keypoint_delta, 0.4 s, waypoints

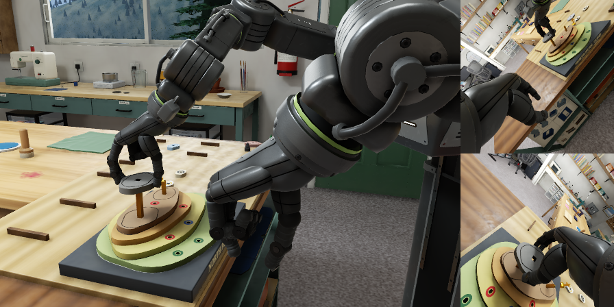R -150 224 577, 0 100 1, -96 -1 27, 53, tips 12 5 104, 20 69 105, 5 71 105, -8 34 51, -18 34 46. L 22 184 298, 0 100 0, 87 0 -49, 14, tips 12 -21 104, 13 -58 106, 6 -37 62, -8 -34 55, -18 -33 50. Base. Camera 366, 0 30 96, 100 -1 0

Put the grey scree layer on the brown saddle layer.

R500528500486499504514499496t500505500i500497500m500498500r500500500l500500500 L500500500496500503504500498t500500500i500500500m500500499r500500500l500500500 B500500500
